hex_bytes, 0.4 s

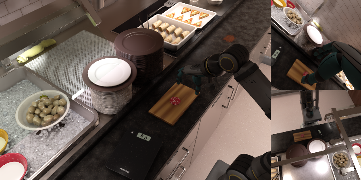R 159 602 619, -3 100 8, -72 -8 69, 61, tips 13 2 105, 18 75 106, 3 76 105. Camera 1821, -3 70 71, 100 4 0

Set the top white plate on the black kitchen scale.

703AA28B352E6FF9D68D87FF8648038007B48018007BD801
